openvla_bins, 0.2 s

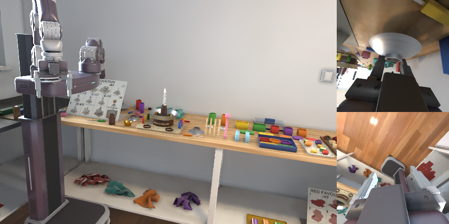R -427 -69 956, -6 97 26, -87 8 -49, 94. L -384 -82 2076, 66 72 19, 1 -26 96, 45. Base. Camera 1337, 6 -97 -25

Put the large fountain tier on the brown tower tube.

128 128 128 128 128 128 255 141 98 119 128 134 130 100 128 128 128
